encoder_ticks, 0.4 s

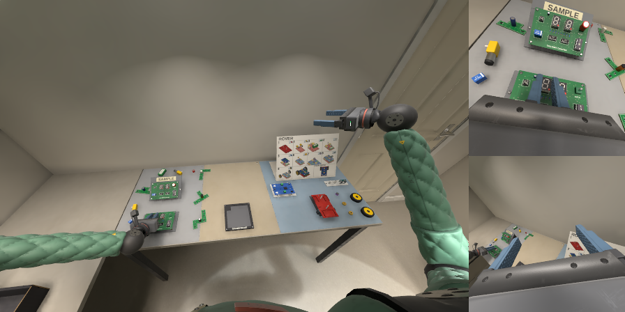R joints 8 47 20 126 -99 66 -14, 675 -433 532, 74 58 -34, 61 -79 -1, 110. L joints 64 67 -121 120 -25 -57 -64, 592 369 50, 82 -1 -57, -2 -100 0, 18. Torso joints 924. Base. Camera 143 -9 841, 74 -8 -67, -11 -99 0
2134,2583,2273,3480,926,2799,1890,110,2772,2805,669,3416,1765,1401,1320,18,924,0,0,2048

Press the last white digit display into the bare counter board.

2134,2583,2272,3480,926,2799,1890,110,2768,2800,672,3410,1767,1396,1324,0,924,0,0,2048
